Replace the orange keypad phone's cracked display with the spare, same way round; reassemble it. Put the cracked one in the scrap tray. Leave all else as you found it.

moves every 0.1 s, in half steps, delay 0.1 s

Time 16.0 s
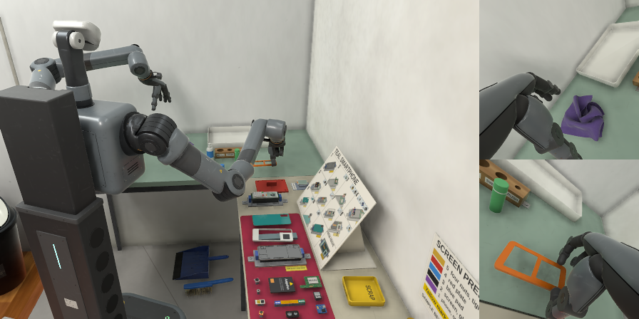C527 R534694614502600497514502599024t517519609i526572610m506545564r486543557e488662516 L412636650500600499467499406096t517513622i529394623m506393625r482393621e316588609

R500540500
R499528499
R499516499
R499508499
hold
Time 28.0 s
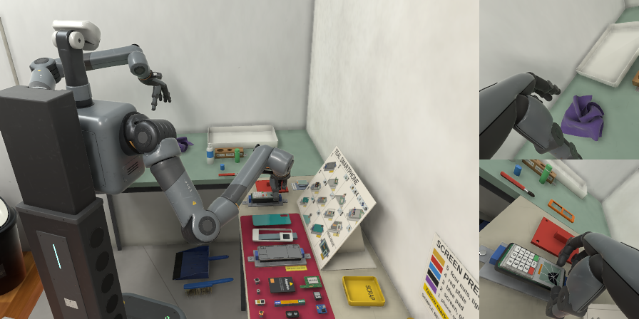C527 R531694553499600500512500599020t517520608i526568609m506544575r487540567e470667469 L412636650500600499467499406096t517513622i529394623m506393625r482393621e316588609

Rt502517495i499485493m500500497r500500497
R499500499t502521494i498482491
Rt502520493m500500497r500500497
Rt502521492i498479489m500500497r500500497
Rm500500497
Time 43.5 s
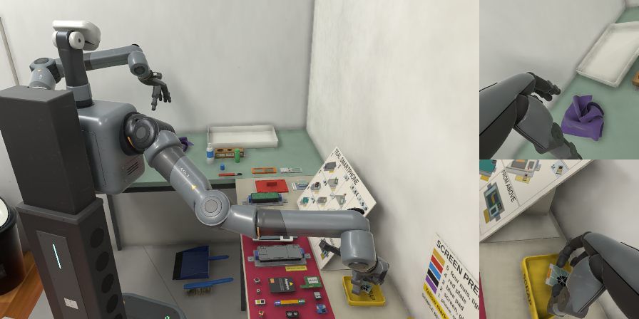C527 R580695437500600500574501567016t517524608i526567609m506545563r486542557e483641451 L412636650500600499467499406096t517513622i529394623m506393625r482393621e316588609

hold
hold
hold
R504510504499504501500
R506518506500506503500
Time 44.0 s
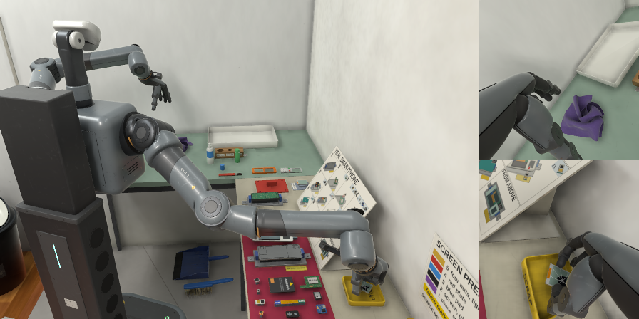C527 R580695437499600500575501567016t517524608i526567609m506545563r486542557e483641451 L412636650500600499467499406096t517513622i529394623m506393625r482393621e316588609

R506522506500504503500
R503522503
R499520501t502511496r500501500
R497514500
R500506500
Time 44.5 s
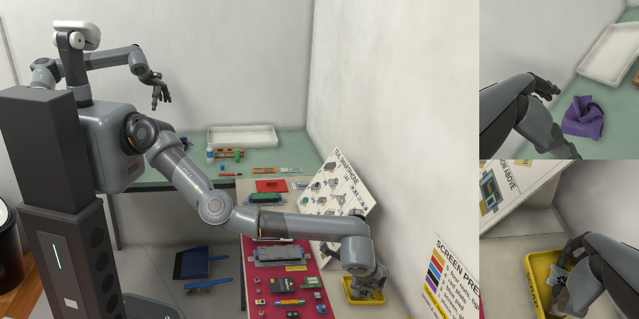C527 R581700438498600500576502565016t517524608i526567609m506545563r486543557e485642453 L412636650500600499467499406096t517513622i529394623m506393625r482393621e316588609

R500506500
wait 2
R500504500
R500502500t502508497i499493497
Rt501503499i500497499
Rt500499500i500501500
Rt500498500
Ri500502500
R500500500t500498500i500502500
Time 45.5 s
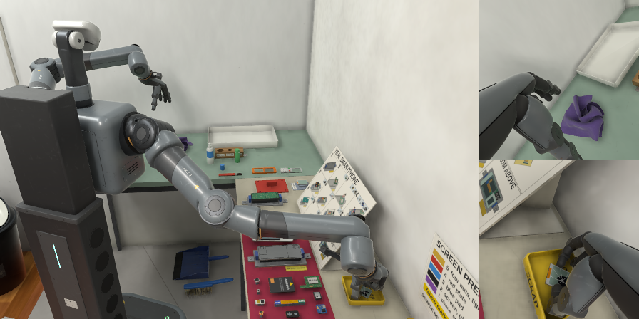C527 R581700438498600500576502565018t517523608i526568609m506545563r486543557e485642453 L412636650500600499467499406096t517513622i529394623m506393625r482393621e316588609

R500496500
R500476500i500502500
R499452499t500501500m500499504r500498504
R499436499m500498507r500498506
R496428499m500499508r500498507
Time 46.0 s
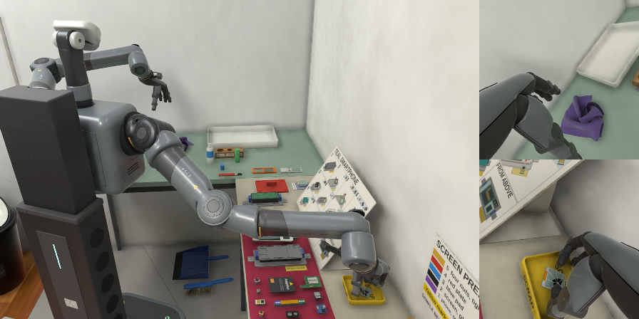C527 R581694438498600499576502565020t517522608i526570609m506544565r487542559e483640450 L412636650500600499467499406096t517513622i529394623m506393625r482393621e316588609

R480430500500502500500m500500507r500499505
R456440502500506500500t500497500i500503500m500501505r500499504
R426464506500510500500t500496500i500504500
R404488512500514500500m500500502r500500502
R395500523501516501500i500502500
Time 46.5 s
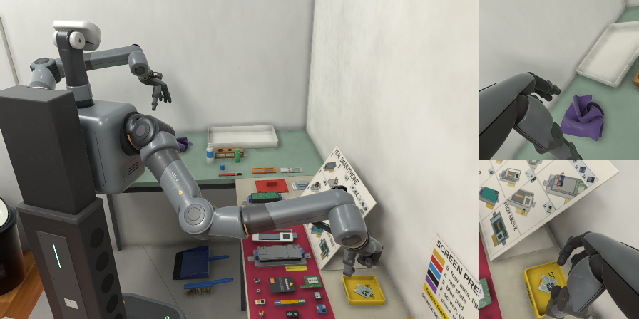C527 R569679439498600499579502561023t517519608i526573609m506544574r487540566e464647441 L412636650500600499467499406096t517513622i529394623m506393625r482393621e316588609

R398502534501514501500
R404502548501514501500
R410502560501514501500
R420502572501514501500
R430504582501514501500
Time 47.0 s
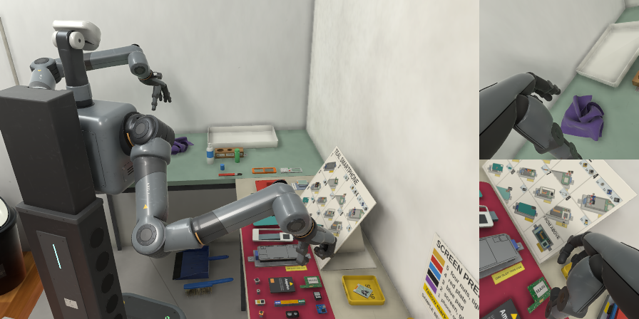C527 R543679451499600499587501549024t517518608i526574609m506544575r487540567e437657443 L412636650500600499467499406096t517513622i529394623m506393625r482393621e316588609

R441504591501514501500
R452502596501514501500
R462502603501514501500
R471502601500514500500
R483500576500510500500
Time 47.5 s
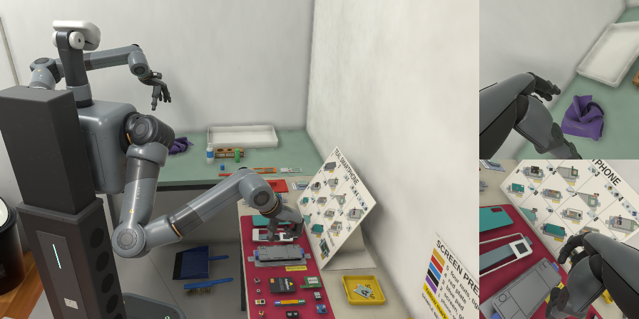C527 R529679477499600500593501536025t517518608i526574609m506544575r487540567e426665453 L412636650500600500467499406096t517513622i529394623m506393625r482393621e316588609

R493500550500506500500
R497500537500504500500e509518523
R497500534501504501500e513538555
R500498534500504500500e520564610
R497500540500504500500e527574668
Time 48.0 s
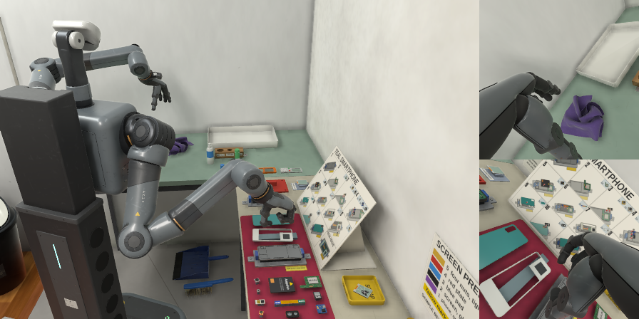C527 R527679490499600501595500530025t517518608i526574609m506544575r487540567e429674467 L412635650500600500467500406096t517513622i529394623m506393625r482393621e316588609

R496504566500508503500e526554667
R499504595497512503500e517522593
R506498607497514500500e518504515
R512498607499514499500e534498477
R519500606500514500500e555496473
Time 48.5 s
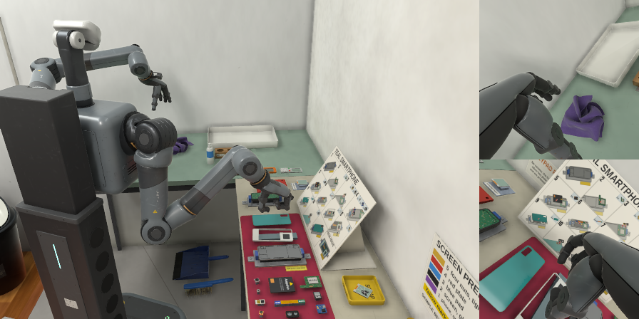C527 R527679512499600500598501521025t517518608i526574609m506544575r487540567e436681487 L412636650500600499467499406096t517513622i529394623m506393625r482393621e316588609

R526500605500514500500e573494477
R530500603500514500500e586490490
R533500603501514499500e581494524
R536498600501514499500e568496559
R540498599501514499500e561494578
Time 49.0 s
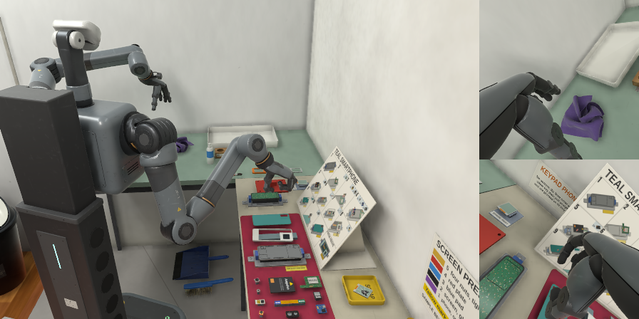C527 R535680540499600500600501507025t517518608i526574609m506544575r487540567e457680491 L412636650500600500467499406096t517513622i529394623m506393625r482393621e316588609

R547498597501514499500e558488580
R553500595501514499500e555480580
R555498592501514499500
R558498589501514499500
R563502585501514499500
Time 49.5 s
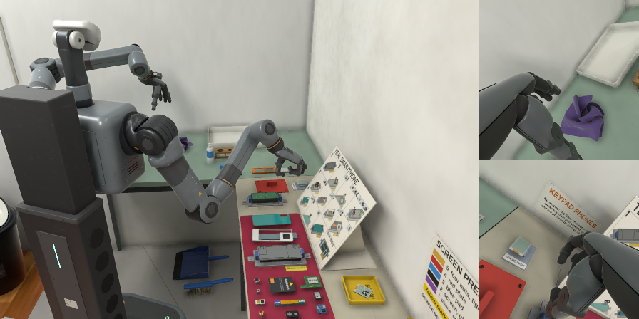C527 R549679566500600500600500493025t517518608i526574609m506544575r487540567e472673513 L412636650500600500467500406096t517513622i529394623m506393625r482393621e316588609

R561510578500514500500
R544534555500510500500
R524556530501504499500
R509562508
R500554500501500499500
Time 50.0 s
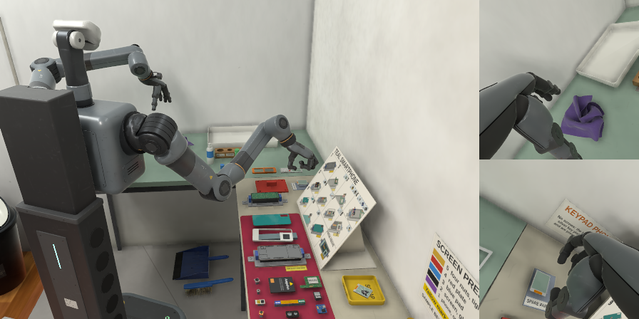C527 R560688581500600499599500484025t517518608i526574609m506544575r487540567e477668524 L412636650500600499467499406096t517513622i529394623m506393625r482393621e316588609

R499532499
R500512500
hold
hold
R501510501503500500500
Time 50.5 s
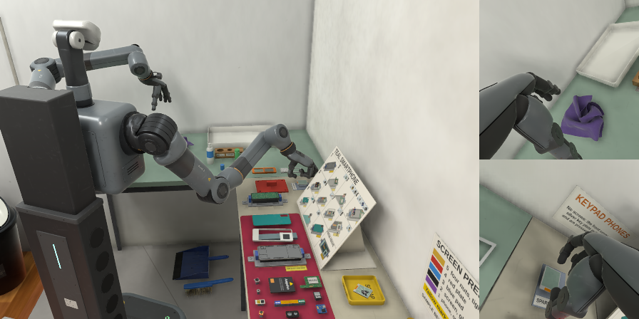C527 R560693581500600500599500484025t517518608i526574609m506544575r487540567e476669523 L412636650500600499467499406096t517513622i529394623m506393625r482393621e316588609

R504522504
R503528503501500499500
R501524501
R500514500
R500504500
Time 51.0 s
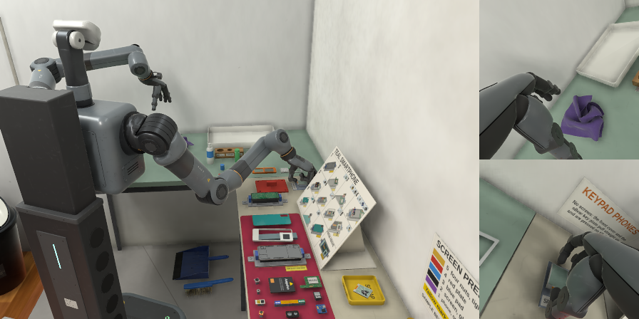C527 R561699582501600501599499484025t517518608i526574609m506544575r487540567e475670522 L412636650500600499467499406096t517513622i529394623m506393625r482393621e316588609

hold
Rt501503500i500497500
Rt500506500i499495500
hold
Rt500501500i500499500
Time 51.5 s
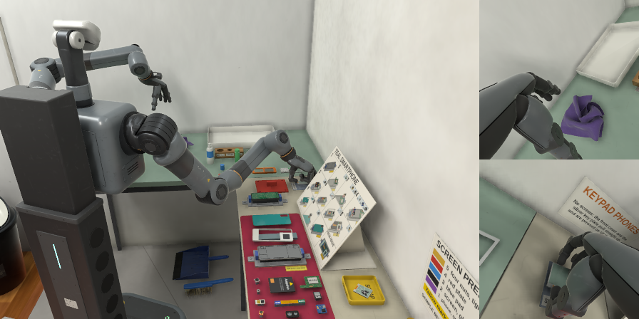C527 R561699582501600501599499484021t517521608i526572609m506544575r487540567e475670522 L412636650500600499467499406096t517513622i529394623m506393625r482393621e316588609

Rt501502498i500497498m500500499r500500499
Ri500496498m500500497r500500497
Rt501504498i500495498
Rt501506499i500494499m500500497r500500497
Ri500494498m500500497r500500497
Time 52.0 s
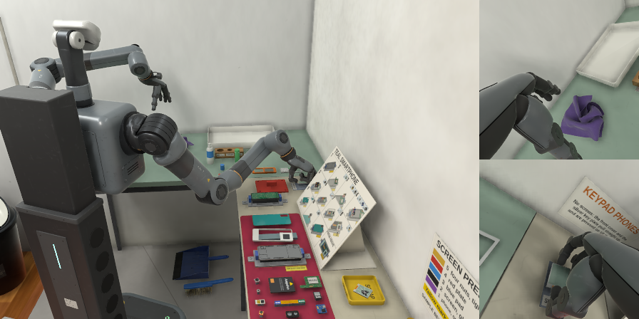C527 R561699582501600501599499484021t517521608i526572609m506544572r487540564e475670522 L412636650500600499467499406096t517513622i529394623m506393625r482393621e316588609

Rt501507499i500493498m500500497r500500497
Rt501508498i500492497m500500497r500500497
R500496500
R500480500t501509497i499491497m500500497r500501498
R499460499
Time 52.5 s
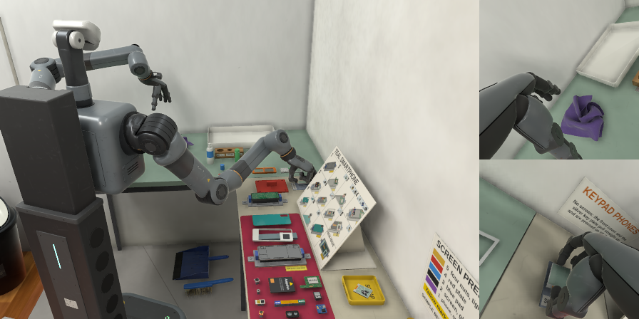C527 R561697582501600501599499484021t517521608i526571609m506544568r487541560e475669523 L412636650500600499467499406096t517513622i529394623m506393625r482393621e316588609

R487446490e507500493
R473446476t501510497i499490496m500500497r500501498
R453464459500498503500
R438484446500496503500
R429498438
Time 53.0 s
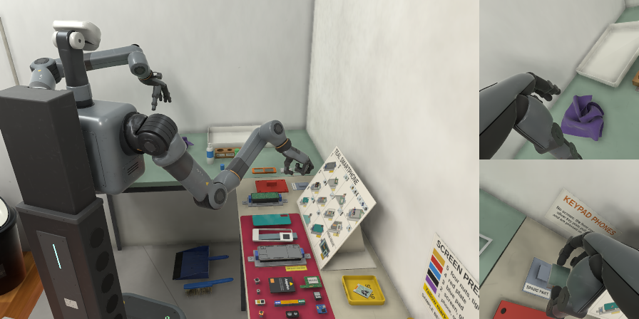C527 R552687574500600502599500486021t516521608i526571609m506544564r487542557e471674516 L412636650500600499467499406096t517513622i529394623m506393625r482393621e316588609

R428502437499498501500
R426502438499496501500
R426502438e449520435
R429504438497498503500e463510418
R435508441497498503500e464504420
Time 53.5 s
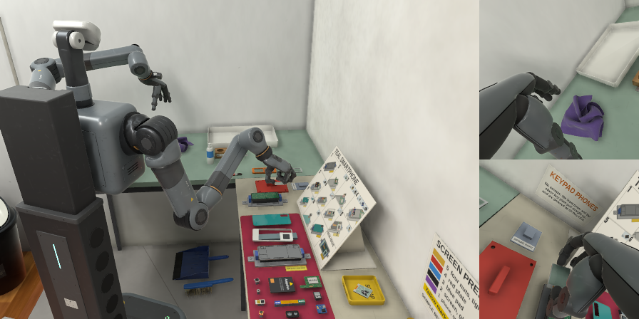C527 R532687557500600501599500488021t516521608i526571609m506544564r487542557e457680498 L412636650500600499467499406096t517513622i529394623m506393625r482393621e316588609

R455520461500498503500e474500432
R479532482e493496451
R493524496e503496472
Re503498492
hold
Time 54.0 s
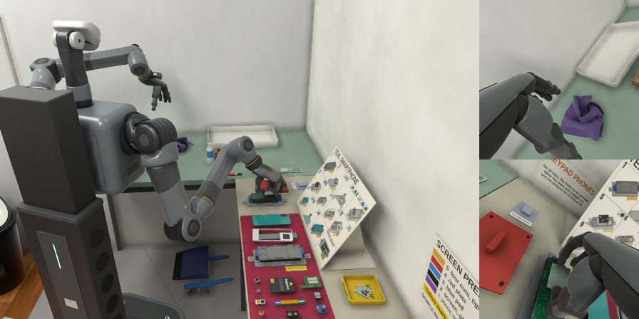C527 R526692551499600501599501489021t516521608i526571609m506544564r487542557e454679486 L412636650500600499467499406096t517513622i529394623m506393625r482393621e316588609

R500500500
hold
R504504501
R507506504500502497500
R504508504
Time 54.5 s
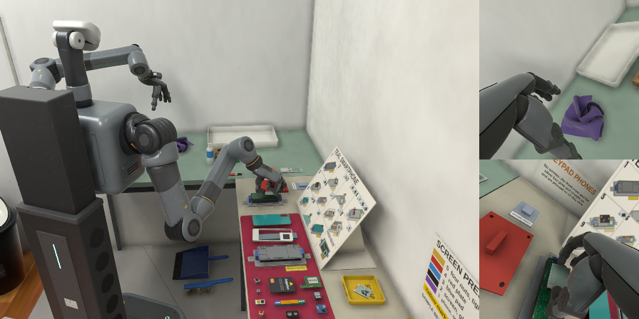C527 R527692551499600501599501488021t516521608i526571609m506544564r487542557e454680487 L412636650500600499467499406096t517513622i529394623m506393625r482393621e316588609

R501508501
R500510500
R500510500
R500508500t503510498m500501500r500501499
hold
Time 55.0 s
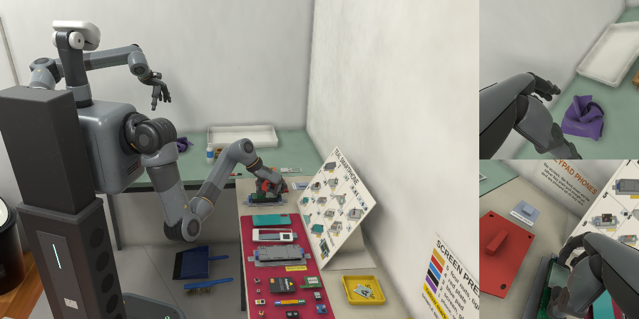C527 R527694552500600501599500488021t516521608i526571609m506544564r486543557e454680486 L412636650500600500467499406096t517513622i529394623m506393625r482393621e316588609

hold
hold
R501504501
R501504501500498500500
R501502501
R500502500
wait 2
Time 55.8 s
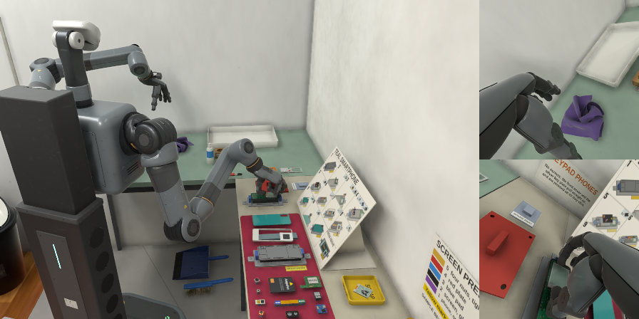C527 R527694552500600502599500489021t517521608i526571609m506545564r486543556e454680486 L412636650500600499467499406096t517513622i529394623m506393625r482393621e316588609

hold
R500500500t502508498i499492497
Rt501503499i500497499
Rt500499500i500501500
Rt500498500i500502500
Rt500497500i500503500
hold
Rt500499500m500499502r500499502
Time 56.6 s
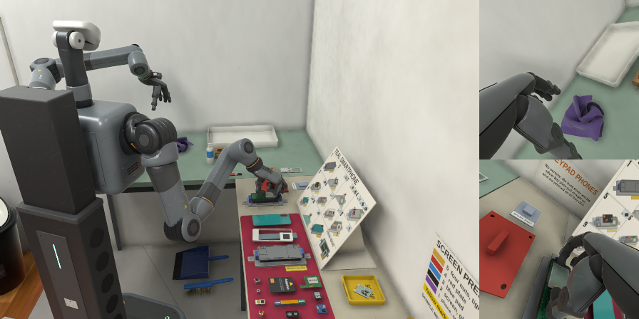C527 R527694552500600501599500489025t517518608i526574609m506545564r486543556e454680486 L412636650500600499467499406096t517513622i529394623m506393625r482393621e316588609

R500500500m500500506r500498506
Rm500498507r500497506
Rm500499507r500498507
Rt501500500m500500505r500499505
R500496500m500501504
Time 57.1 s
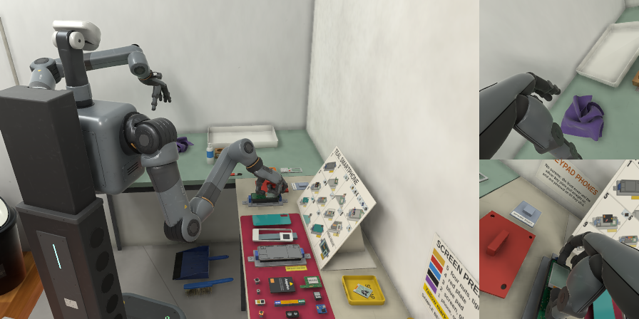C527 R527694552500600501599500489025t517518608i526574609m506543572r487540565e454680486 L412636650500600499467499406096t517513622i529394623m506393625r482393621e316588609

R500476503500498500500r500500502
R503458508500494500500t500501500
R511464523500484500500
R519480538499472501500
R523492545500466500500
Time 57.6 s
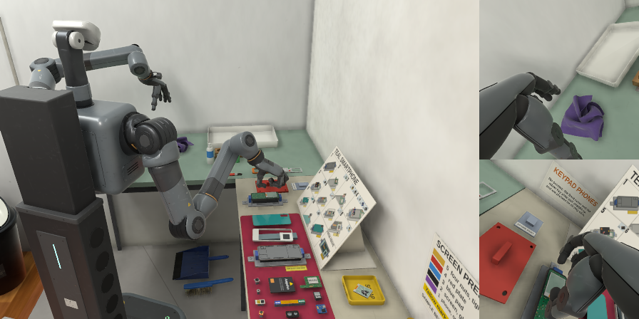C527 R529687557500600501600500501024t517519608i526574609m506544575r487540566e459679490 L412636650500600499467499406096t517513622i529394623m506393625r482393621e316588609

R524498549500464500500
R523500548500464500500
R523498548501464499500e535486507
R523500548501464499500e535486507
R523500548500464500500e534486511
